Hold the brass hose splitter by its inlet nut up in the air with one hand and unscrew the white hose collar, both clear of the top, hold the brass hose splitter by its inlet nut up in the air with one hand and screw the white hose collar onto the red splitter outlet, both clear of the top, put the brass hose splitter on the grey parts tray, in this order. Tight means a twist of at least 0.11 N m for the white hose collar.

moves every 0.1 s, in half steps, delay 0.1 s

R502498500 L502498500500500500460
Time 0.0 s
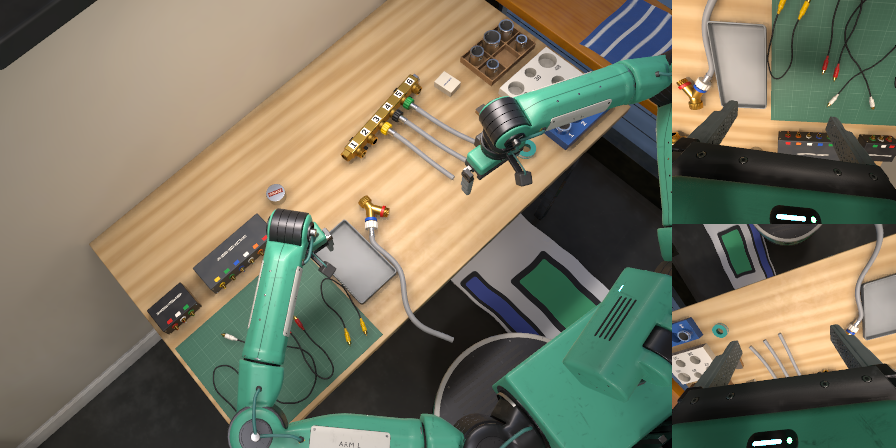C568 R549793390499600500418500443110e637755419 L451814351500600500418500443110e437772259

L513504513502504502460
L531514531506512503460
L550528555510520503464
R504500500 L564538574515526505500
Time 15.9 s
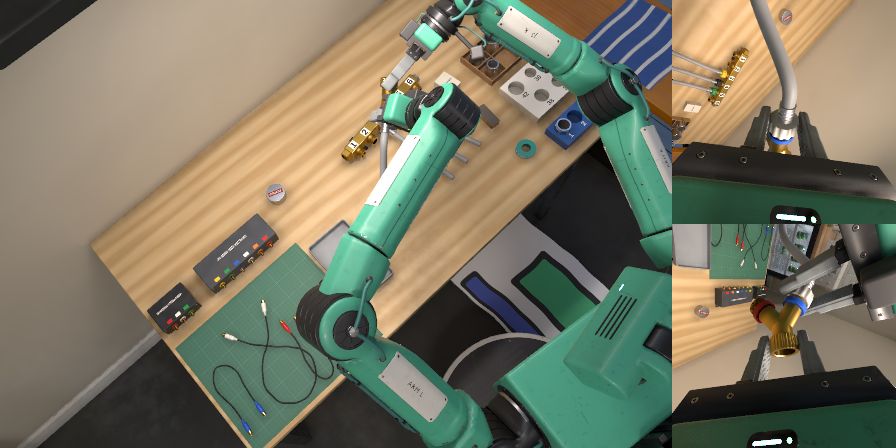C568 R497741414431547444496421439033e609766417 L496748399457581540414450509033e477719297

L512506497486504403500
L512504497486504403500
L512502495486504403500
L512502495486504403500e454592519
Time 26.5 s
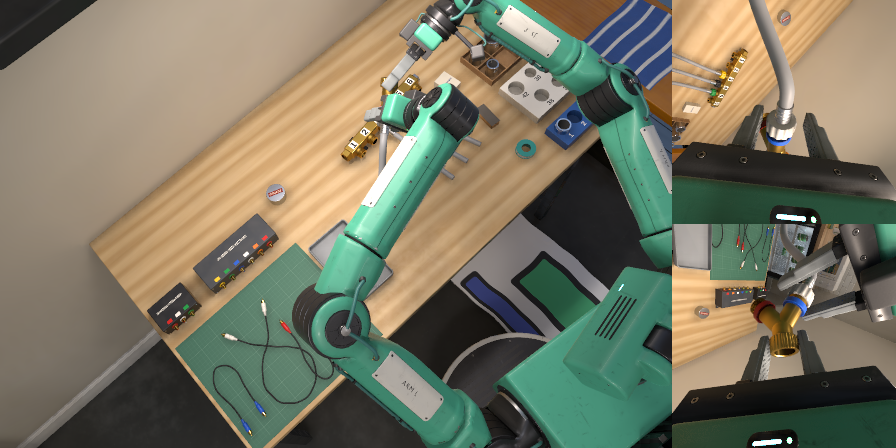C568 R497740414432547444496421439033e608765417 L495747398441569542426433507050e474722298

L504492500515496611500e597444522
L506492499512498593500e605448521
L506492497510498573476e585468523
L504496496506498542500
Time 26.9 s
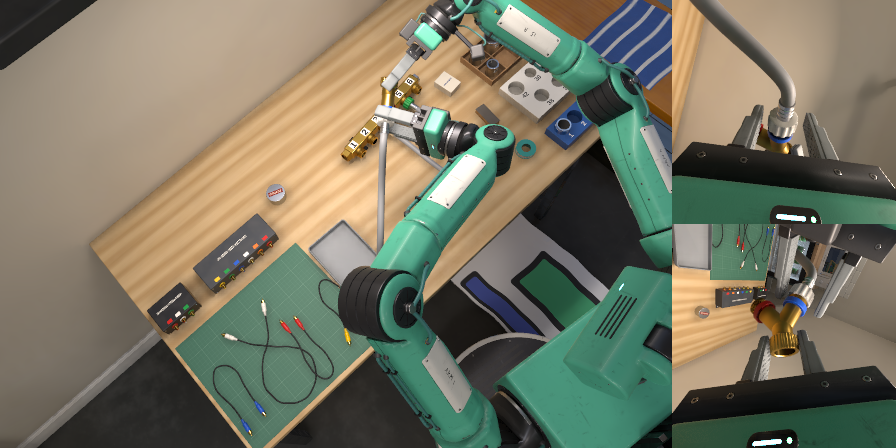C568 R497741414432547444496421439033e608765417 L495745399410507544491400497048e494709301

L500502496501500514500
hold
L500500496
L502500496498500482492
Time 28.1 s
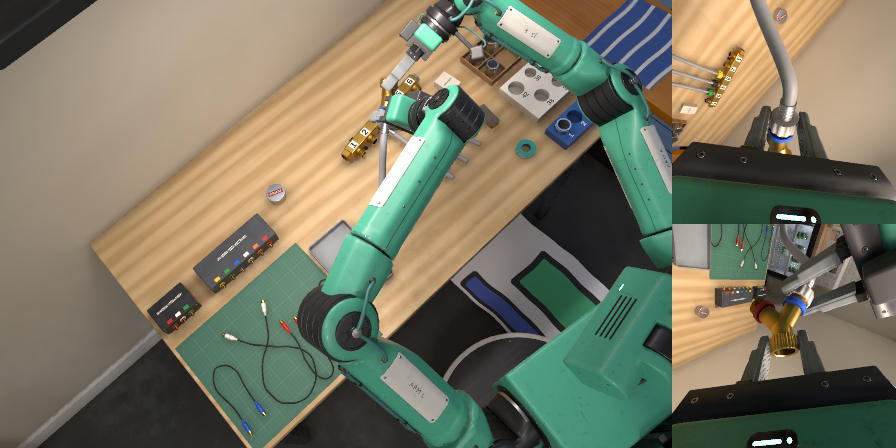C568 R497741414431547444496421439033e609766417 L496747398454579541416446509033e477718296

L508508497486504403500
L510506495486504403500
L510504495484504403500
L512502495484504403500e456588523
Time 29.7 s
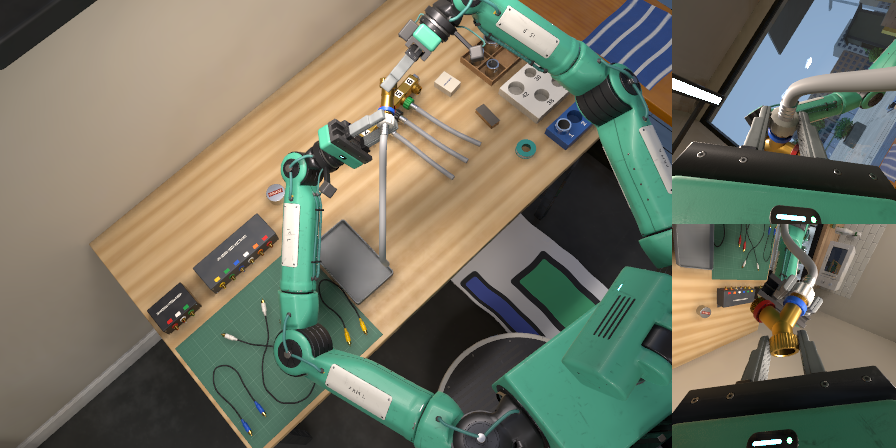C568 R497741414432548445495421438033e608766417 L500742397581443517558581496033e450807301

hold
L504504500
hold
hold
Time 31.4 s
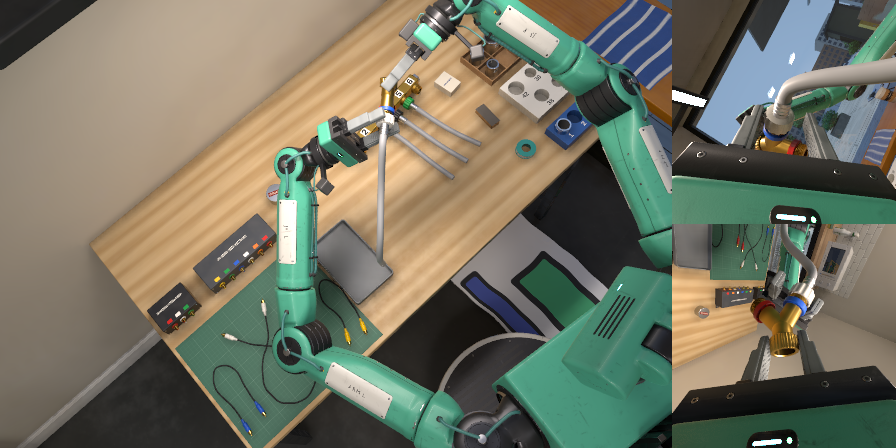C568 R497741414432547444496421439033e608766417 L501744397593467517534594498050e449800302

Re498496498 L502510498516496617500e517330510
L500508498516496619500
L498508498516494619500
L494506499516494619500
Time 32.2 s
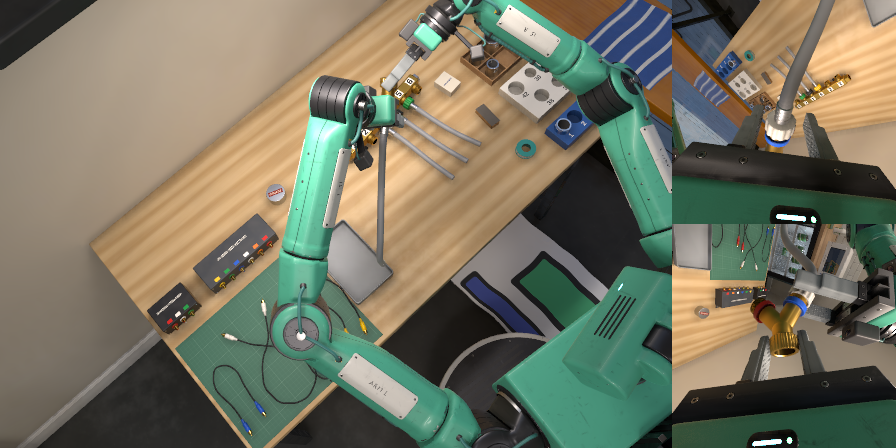C568 R497741414432547444496421439033e609765417 L498748398524592532403520514050e461740300

L494494499516496617500
L494492501516496617500
L498492500516496617500
L500492500516496615500
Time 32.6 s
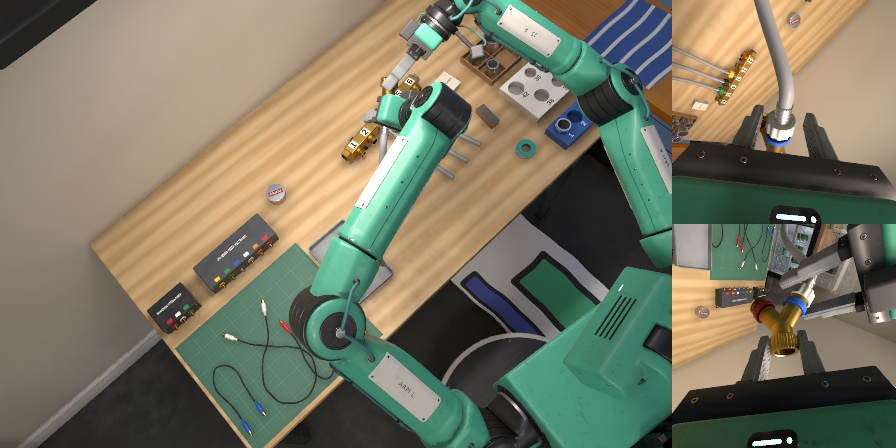C568 R497740414432547444496421439033e608765417 L495747398447574541421439508050e474721298

L504492500515496609500e605440519
L506494499513498591500e601450522
L506492497509498567476
L504498496504498536500
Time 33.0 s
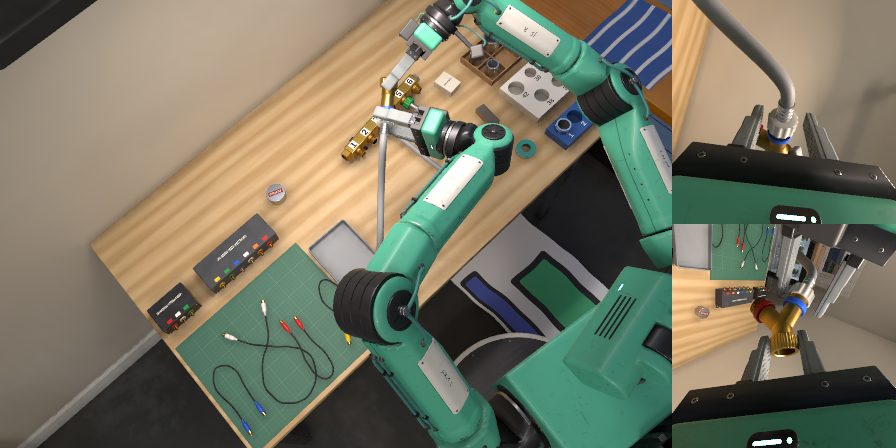C568 R497741414432547444496421439033e608765417 L494745398411510544487401497050e494709300

hold
hold
L500500496499502494500
L502502496498502478492
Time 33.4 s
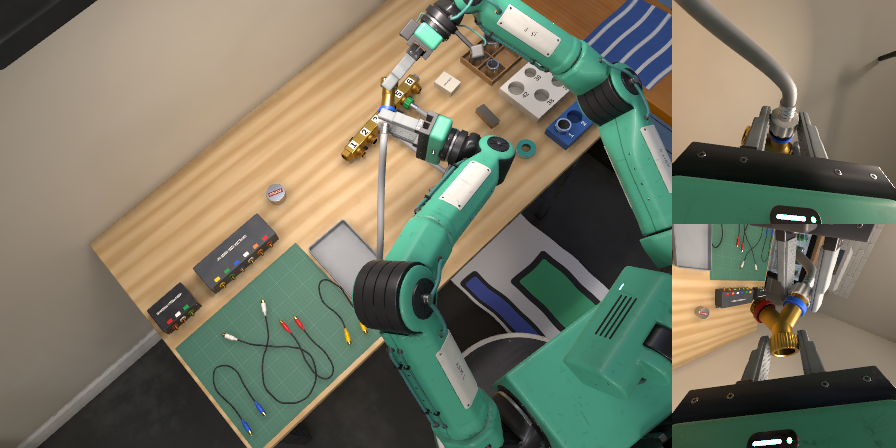C568 R497741414432547444496421439033e608765417 L494745398410495543503400495033e499708303

L502504496494502456500
L500508496491502435500
L500510496488504419500
L500510496487504409500
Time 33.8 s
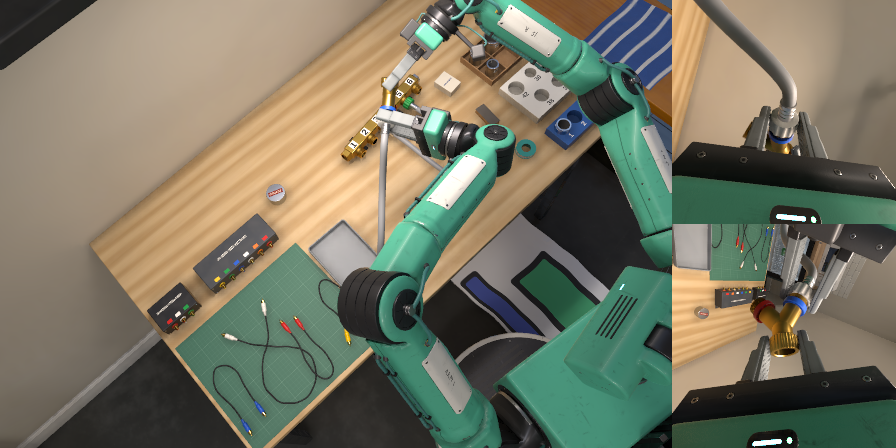C568 R497741414432546444496420440033e608765417 L495746398413523544474403499033e491710299

L504510496486504405500
L506510495486504403500
L508510497486504403500
L508508497486504403500
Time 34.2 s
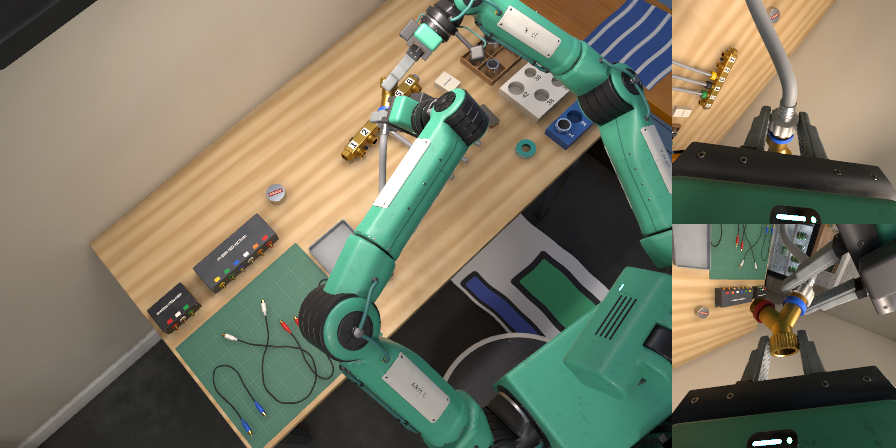C568 R497741414431546444496421439033e609765417 L496747398450576541419442508033e476719296

L510506495486504403500
L510504495486504403500
L510504495486504403500
L510502497484504403500e458590520
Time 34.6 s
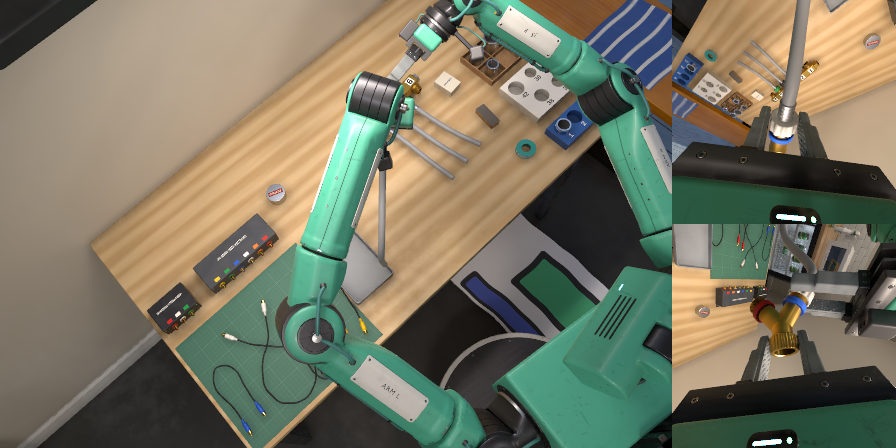C568 R497741414431547445495421439033e609765417 L498748398514593534402510514033e463734298

L510500497484504403500
L510498497484502403500
L508498497484502403500
L506496497482502403500
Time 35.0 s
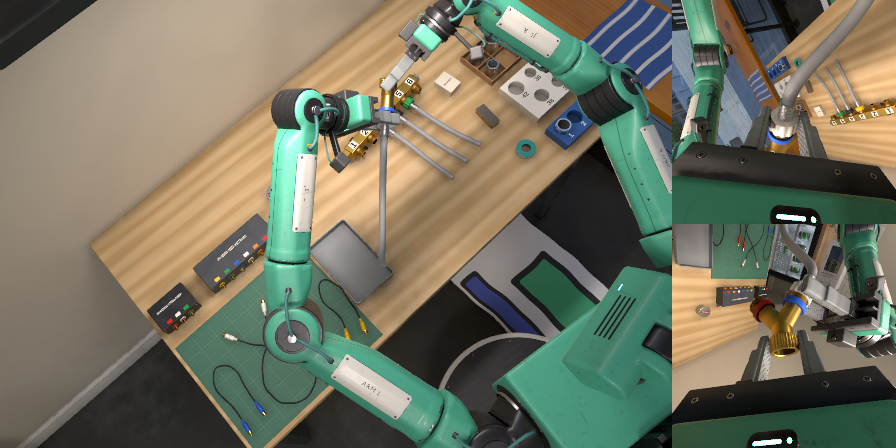C568 R497741414431547445495421438033e609765417 L500746397574563524433573514033e454754301

L506494497482504403500e476622502
L506494497484504403500
L504494498484504405500
L500496498483504409500
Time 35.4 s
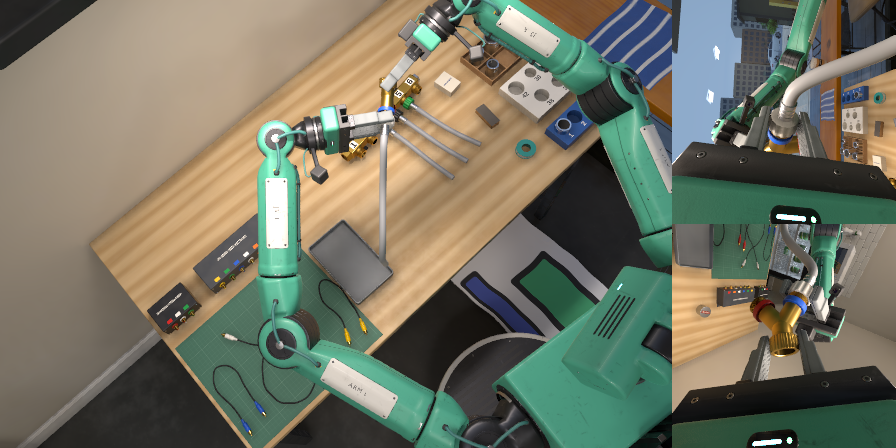C568 R497741414432548445495421438033e609765417 L501744397599501517498600506033e448780301

L500496500483504415500
L500498500487502429500e527626507
L500500500489502449500e535608512
L502502500493502473500
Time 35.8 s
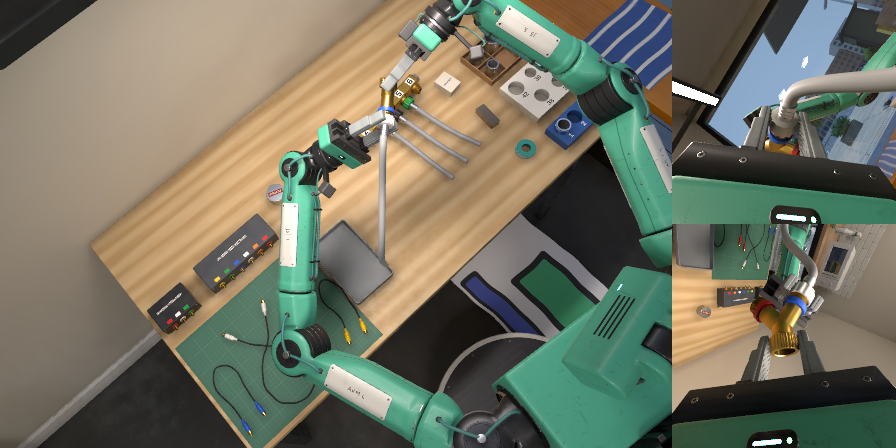C568 R497741414432548445495421438033e609765417 L500742397582445517556583496033e450808301

hold
L504504500
hold
hold
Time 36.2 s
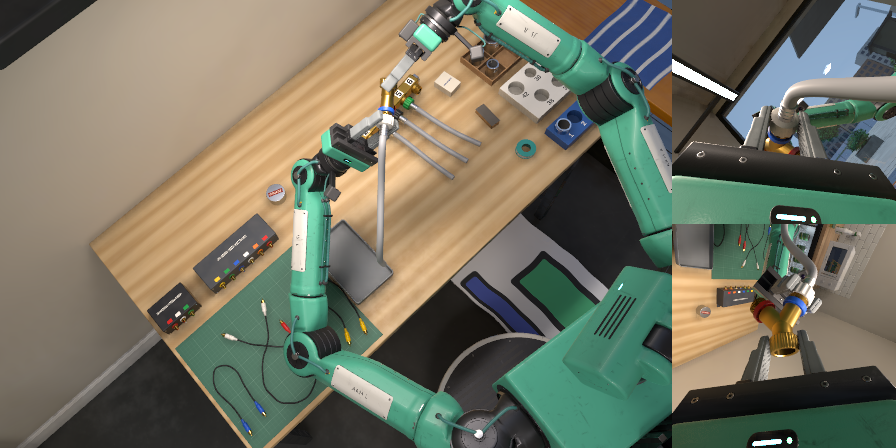C568 R497741414432548445495421438033e609765417 L499742397575436518566575494033e453816302

hold
hold
hold
L506504499498500502517
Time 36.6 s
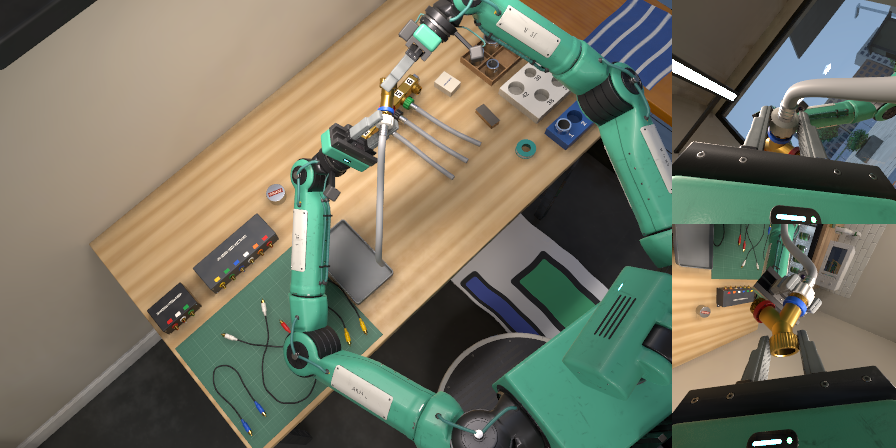C568 R497741414432548445495421438033e609765417 L499742397575436518566575493033e453816302

hold
hold
L506500497500500500500
L506500497501500510500
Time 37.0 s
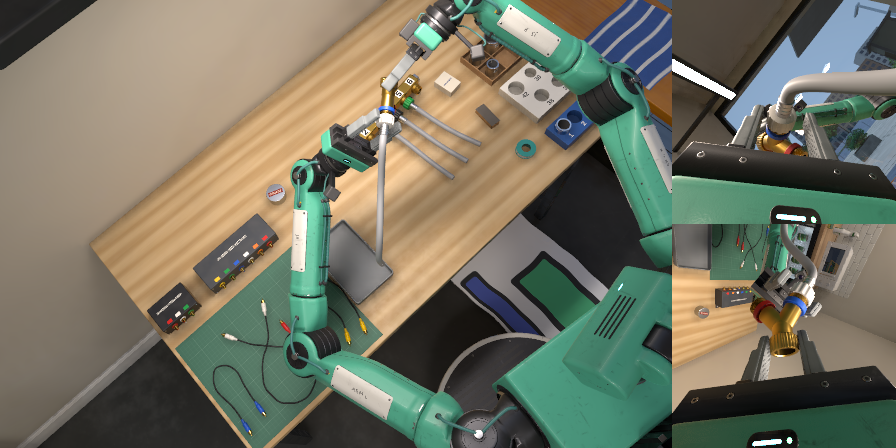C568 R497740414432547444496421439033e609765417 L499743397575437518565575493050e453816302

L508500497505498534500
L508502497510498561500
L506504495513498589500
L506508495515496607500
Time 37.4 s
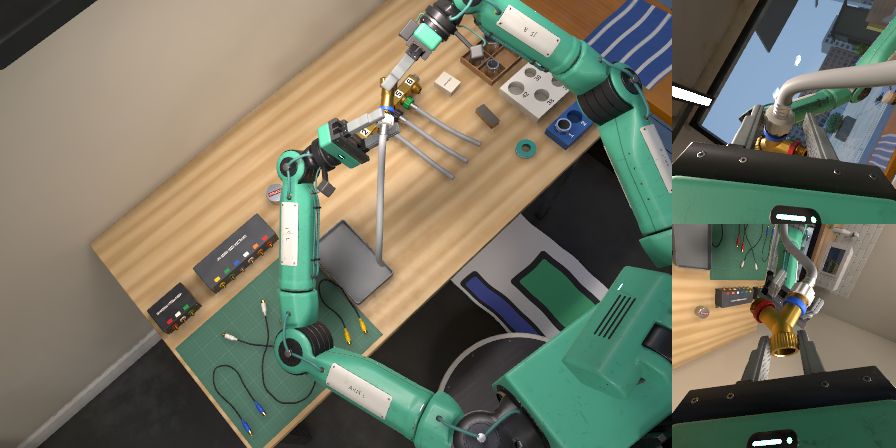C568 R497740414432547444496421439033e609765417 L500744397591461517539592498050e451806302

L504508496516496615500e503326510
L502510498514496617500
L498508498516494619500
L496508498516494619500
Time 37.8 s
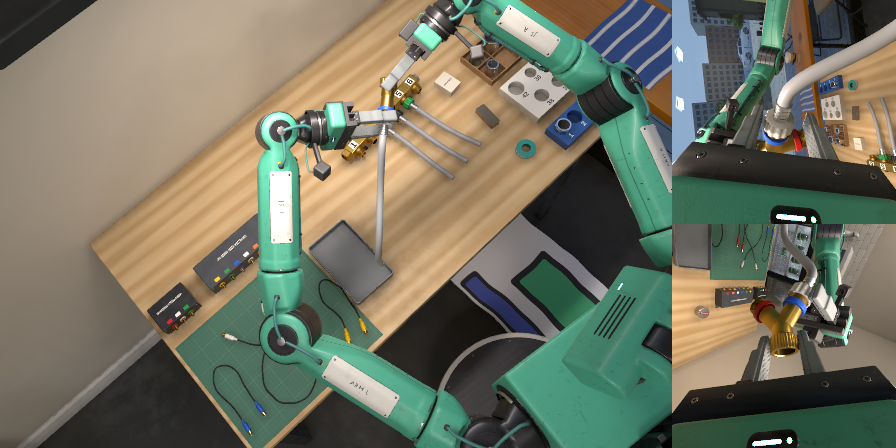C568 R497740414432547444496421439033e609765417 L500746397590539520459591510050e450772303

L492506499516496619500
L492502501516496617500e553378490
L492500501516494617500
L492498499518494619500
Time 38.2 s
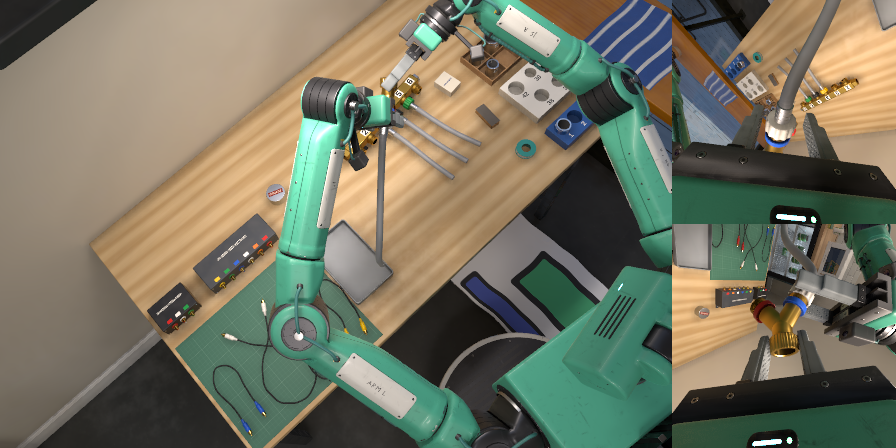C568 R497741414432547444496421439033e609765417 L498748397530590530405527514050e458744301

L492496499518496619500
L494494501516496617500
L496494500516496617500
L498492500516496617500
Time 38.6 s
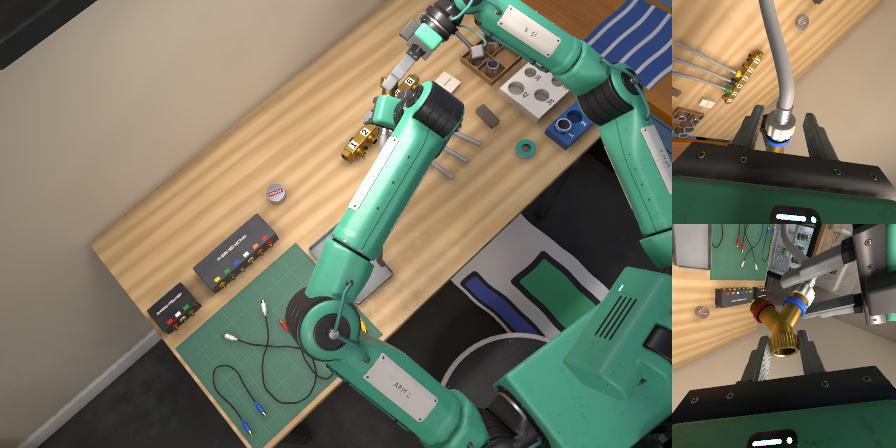C568 R497740414432547444496421439033e608765417 L495747398452577541418444508050e471725298

L502492500516496615500e596434514
L504492500515496605500e608436517
L506492497511498587500
L506496497508498561476
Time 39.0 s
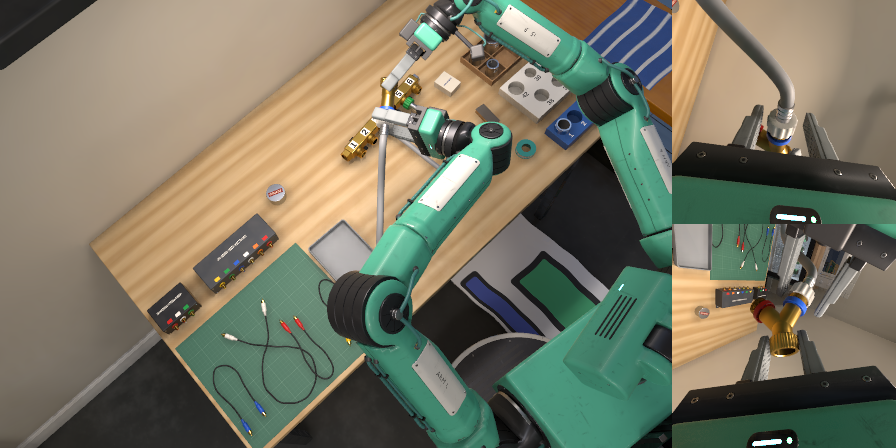C568 R497740414432547444496421439033e608765417 L494745398411514544483402497050e490711299

L502500498503500530500
hold
hold
L501500494499500492500
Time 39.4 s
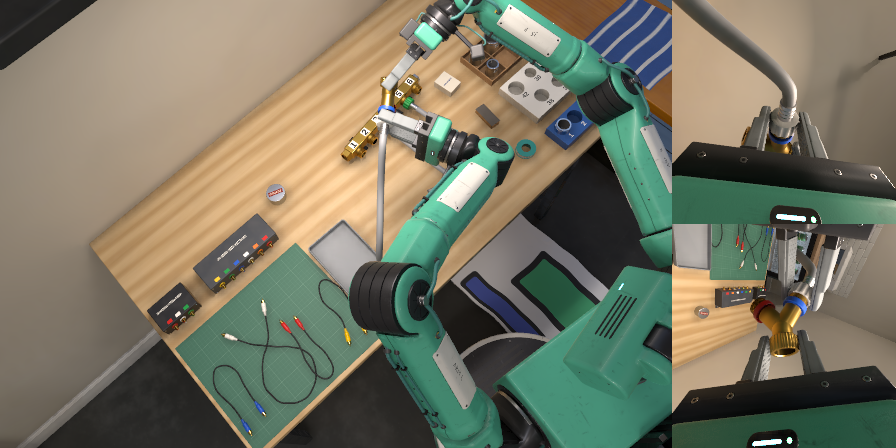C568 R497741414432547444496421439033e608765417 L494745398410495544503400495033e498708302

L502502496497500474492
L500506498493502452500
L498508496489504431500
L499510494487504417500
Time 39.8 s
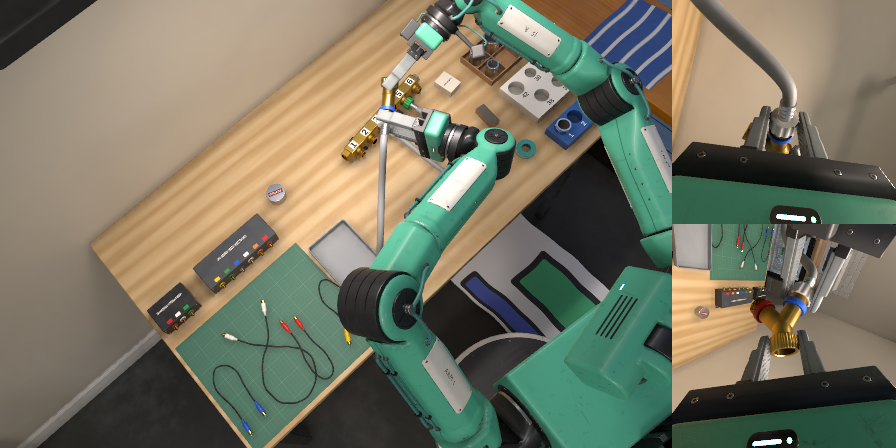C568 R497741414432546444496421439033e608765417 L495746398412518545479402499033e493709300

L501510494486504407500
L504510496486504405500
L506510497486504403500
L508510495486504403500
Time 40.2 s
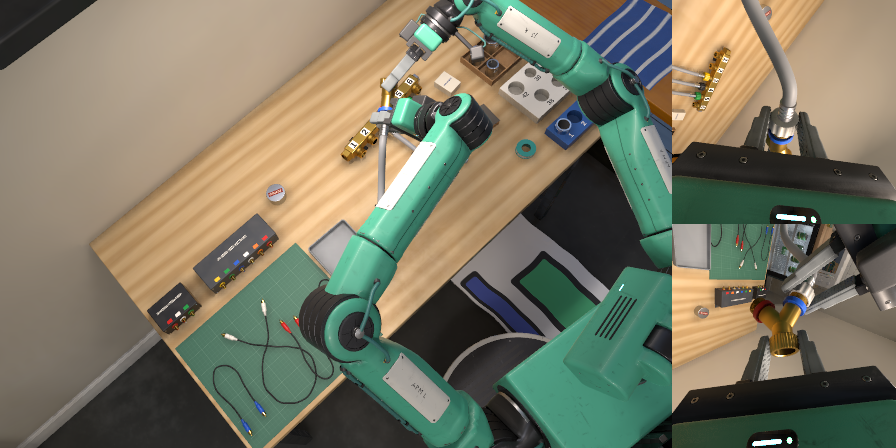C568 R497741414431546444496421439033e609766417 L496747398446572543423437508033e478717296

L508508495484504403500
L510506495484504403500
L510504495484504403500
L510504495484504403500
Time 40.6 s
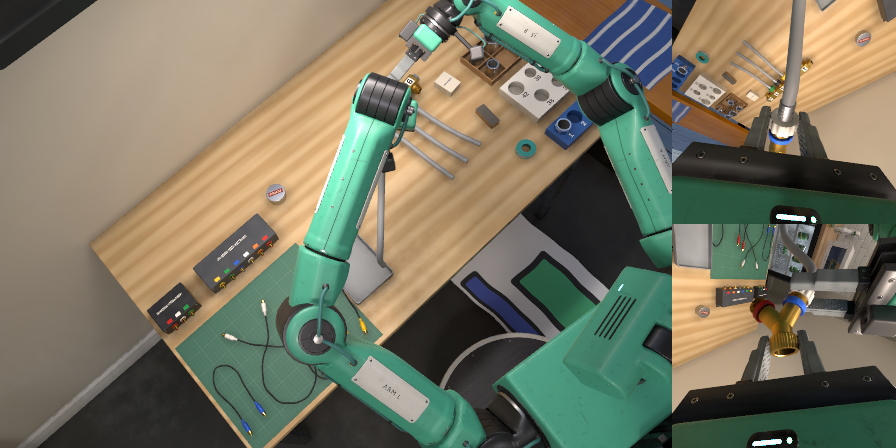C568 R497741414431547445495421439033e609765417 L498748397509593534401504515033e465731297

L510502495484502401500e456592519
L510500495484502401500
L510498495484502403500
L508496495484502403500
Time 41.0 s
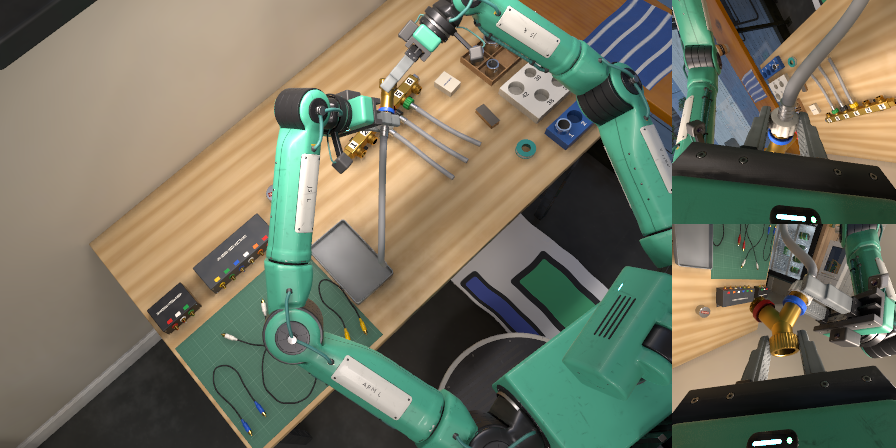C568 R497741413431548445495421438033e609765417 L500747397570567524429569514033e455750300

L506494495484504403500
L506494495484504403500e476624500
L506494495484504403500
L503492494484504405500
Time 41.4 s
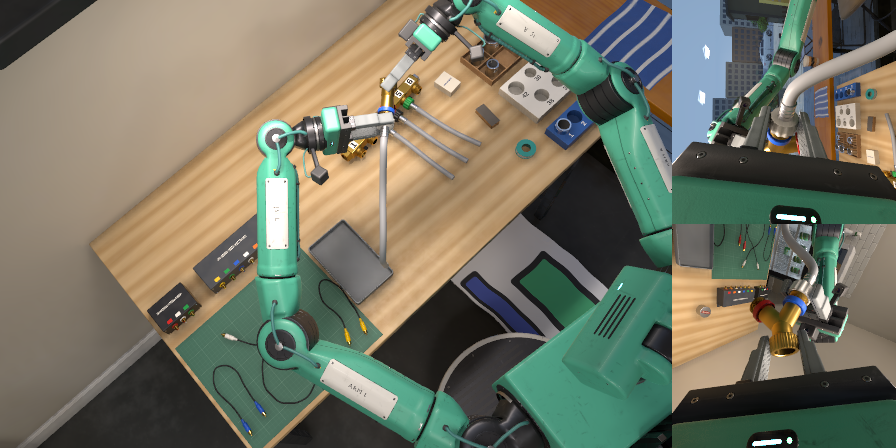C568 R497741414432548445495421438033e609765417 L500745396598507518492600506033e448775301

L502492496486504407500
L500492496487504415500
L500496498489502431500e531630509
L502496498493502450500e536606514
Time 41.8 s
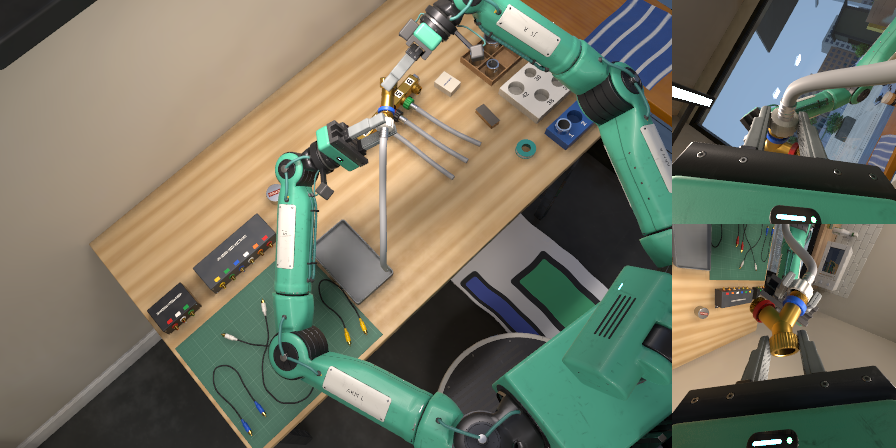C568 R497740414432547444496421439033e609765417 L499743395584449518552585495033e448803299

L502498498497502474500
hold
hold
hold
L504498498
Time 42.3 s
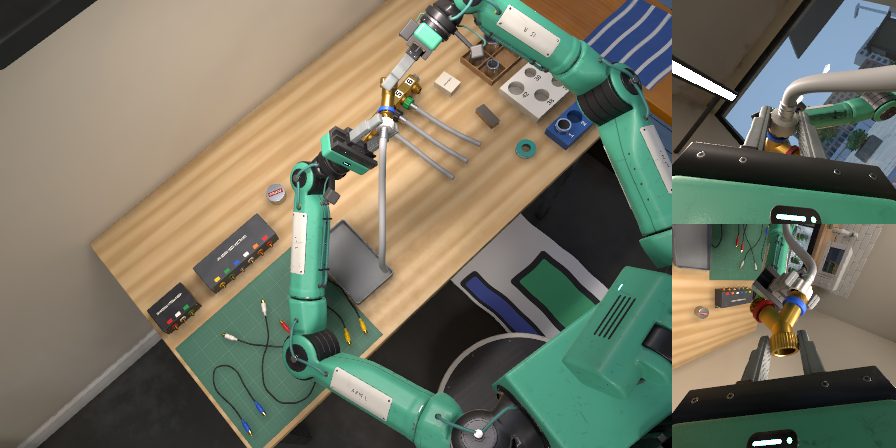C568 R497740414432547444496421439033e609765417 L499743395575436518565575493033e453817301

L504498498498500500500
L506496497
L506496497
hold
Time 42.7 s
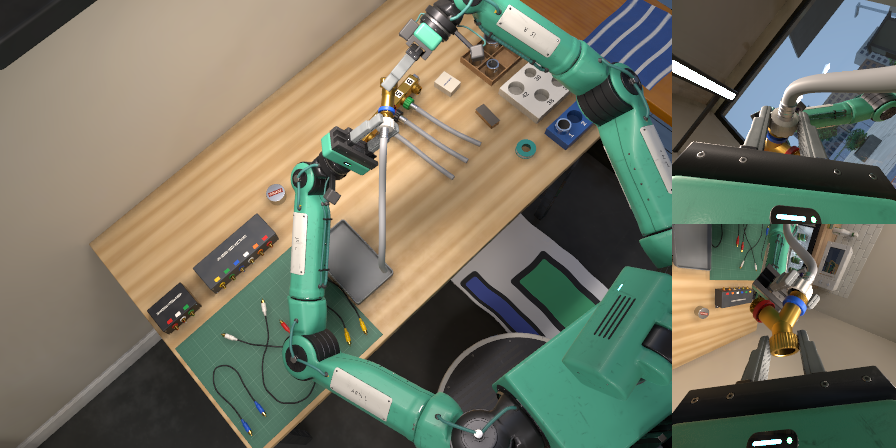C568 R497740414432547444496421439033e609765417 L500743395575436518565575493033e453817300

L504498498
hold
hold
L501498490
L500498478
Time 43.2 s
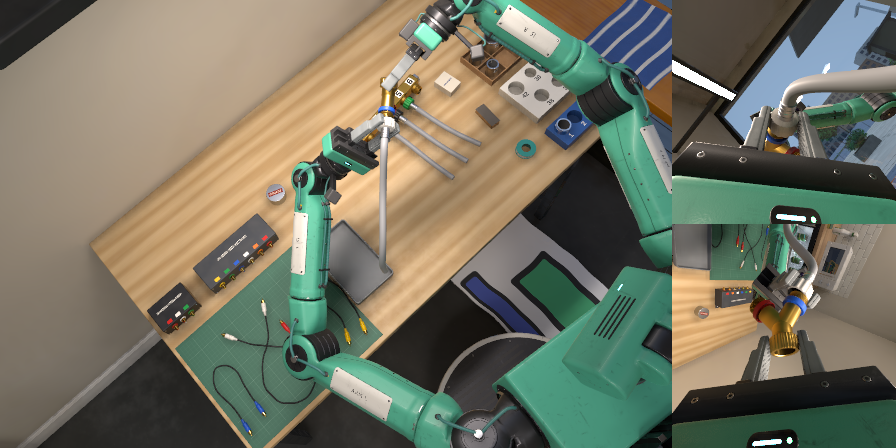C568 R497740414432547444496421439033e609765417 L500743395575437518565575493033e453817301

R502498498496500500500 L500498476
R502498498490502501500 L500498484
R502500498476502500500
R504502502460504500500 L502498498
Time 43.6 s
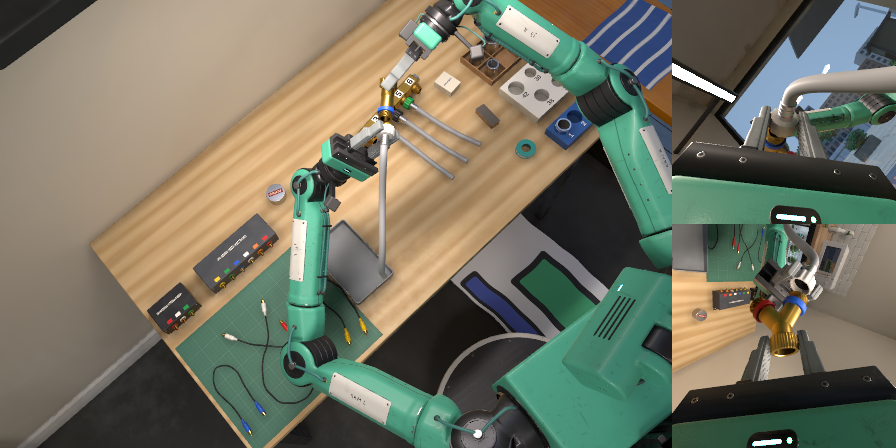C568 R497740414431544442495418443033e609766417 L499743392575437518565575493033e451818298

R504506502446504502500
R504506500438506502500
R502506498434506501500
R504504498432506501500
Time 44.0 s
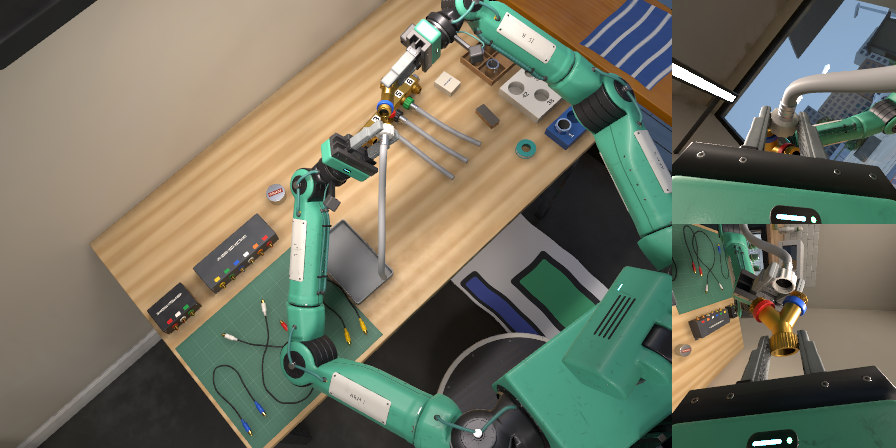C568 R497742414429518432494402481033e610778420 L499743392575437518565575493033e451818297

R504504498434506503500
R504504496436506503500e514580501
R504504496440504502500
R503504494446504502500
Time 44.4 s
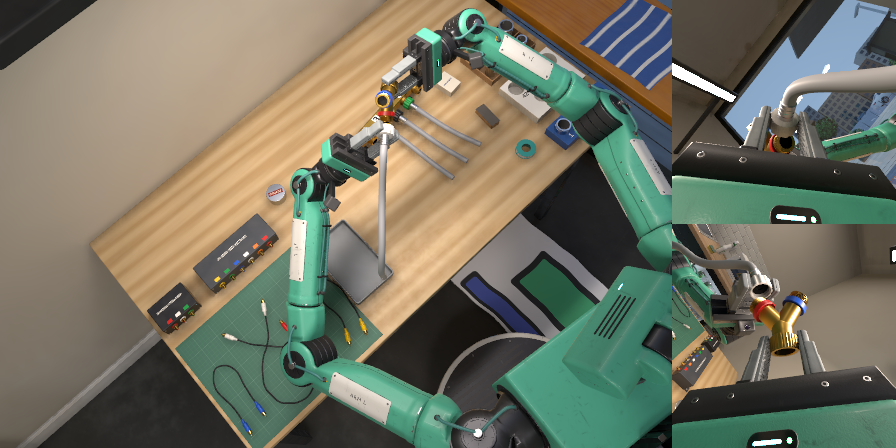C568 R497743414426485435495404528033e614795421 L499743392575437518565575493033e451818297

R501504494456504501500
R502502496468502501500
R502498496482500502500
R502498496492500501500
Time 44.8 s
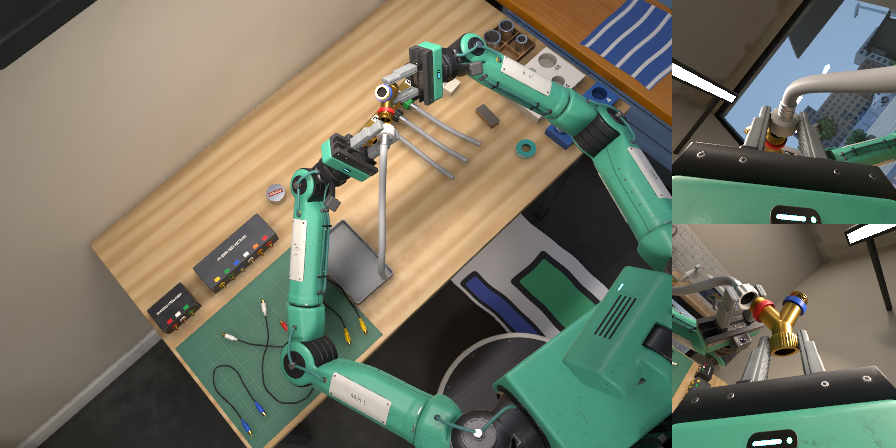C568 R497745414425466443496416555033e617807420 L499743392575437518565575493033e451818297

hold
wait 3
R502496498
L500498498
hold
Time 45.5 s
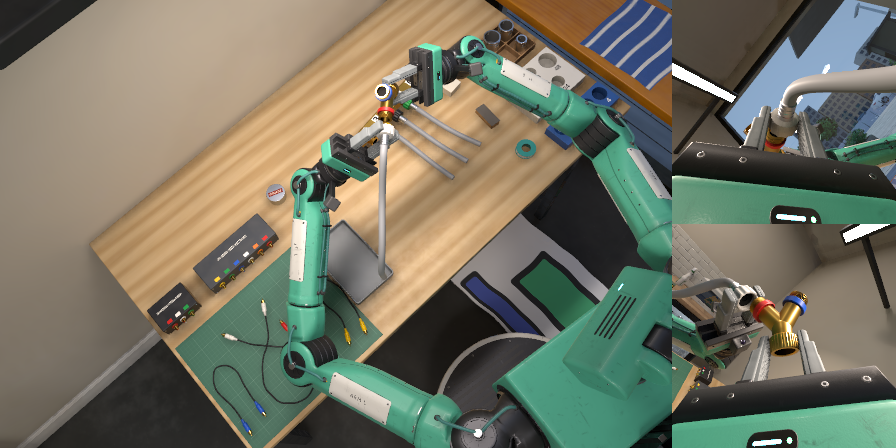C568 R497744414425465444496417556033e617808419 L499743392575437518565575493033e451818297

hold
hold
L502492504504500500500
L503488512508500499500
L503490514
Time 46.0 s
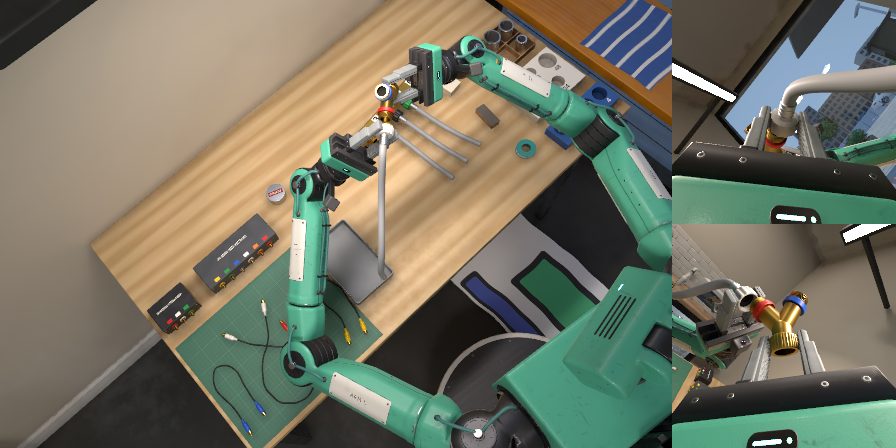C568 R497744414425465444496417556033e617808419 L499742392575436518566575494033e452818298

L503494512
L503496506
L504498504
L504498504
